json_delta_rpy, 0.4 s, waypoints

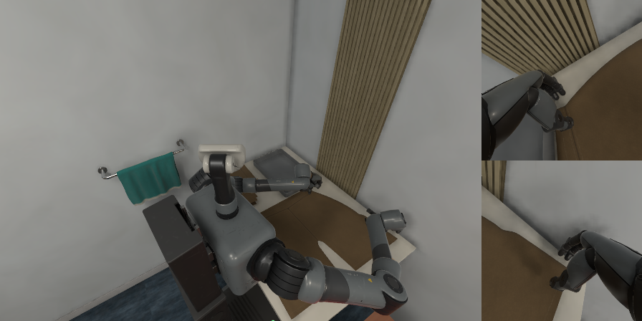R 722 -264 42, -1 0 -100, 100 -2 -1, 50, tips 17 14 124, 27 80 125, 6 81 125, -16 80 121. L 661 124 50, 0 -1 -100, -100 -9 0, 50, tips 17 -13 123, 27 -80 125, 6 -80 125, -16 -80 121. Base. Camera -132 -390 1034, 41 65 -64, 81 -59 -8

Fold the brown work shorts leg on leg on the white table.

{"right": {"position": {"x": 3.0, "y": -3.0, "z": -25.1}, "rotation": {"roll": 0.0, "pitch": -0.1, "yaw": 0.0}, "thumb": {"thumb_x": 0.1, "thumb_y": -0.2, "thumb_z": 0.0}, "index": {"index_x": 0.0, "index_y": 0.5, "index_z": 0.0}, "middle": {"middle_x": 0.0, "middle_y": -0.2, "middle_z": 0.0}, "ring": {"ring_x": -0.3, "ring_y": -0.2, "ring_z": 0.0}}, "left": {"position": {"x": 0.8, "y": -0.4, "z": -30.3}, "thumb": {"thumb_x": 0.1, "thumb_y": 0.1, "thumb_z": 0.0}, "index": {"index_x": -0.2, "index_y": -0.4, "index_z": -0.2}, "middle": {"middle_x": 0.0, "middle_y": 0.2, "middle_z": 0.0}, "ring": {"ring_x": -0.1, "ring_y": -0.2, "ring_z": 0.0}}, "base": {"forward": 0.1, "left": 0.0, "turn_left": 0.0}}
